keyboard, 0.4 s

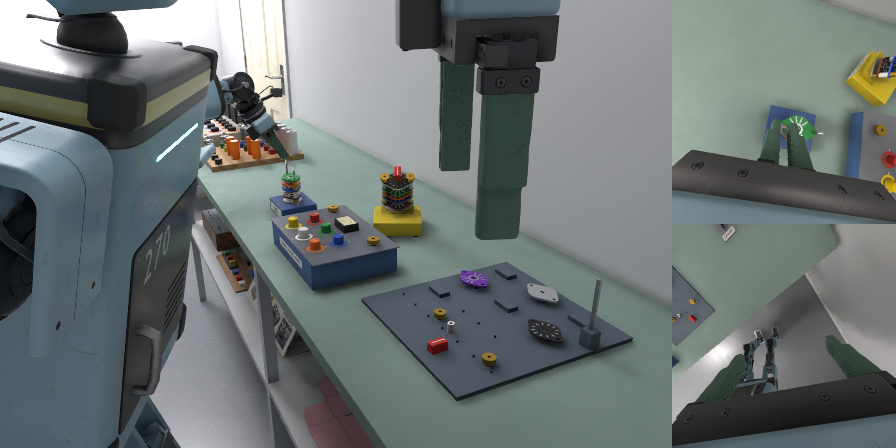R 78 106 326, 0 100 0, -2 0 -100, 110. L -158 383 1464, 47 86 19, 39 -1 -92, 11. Base. Camera 547, -2 37 93, 100 4 0

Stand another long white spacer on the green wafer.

L> d5 f5 w2 x3
